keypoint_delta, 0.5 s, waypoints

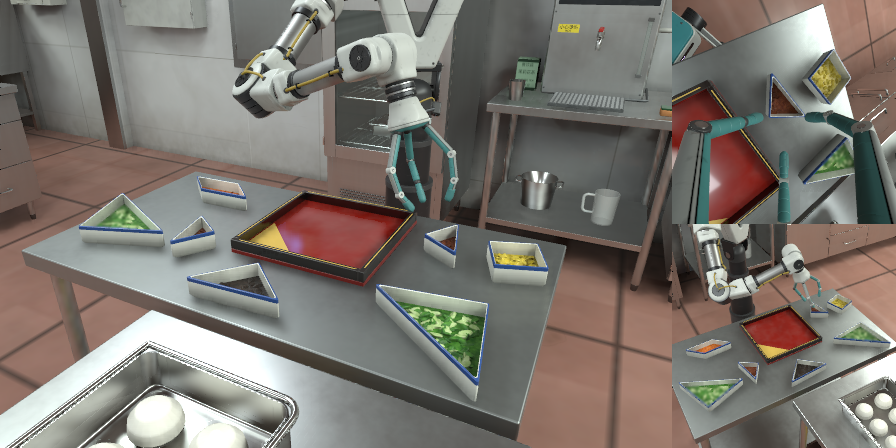R 180 410 959, 25 93 -28, 5 -30 -95, 73, tips 0 -43 199, 37 21 200, -37 21 200. Base. Camera 531, 0 44 90, 100 1 0

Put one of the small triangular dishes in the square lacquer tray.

R550524509452506480486501497t500500500i500500499m500500499 B500500500
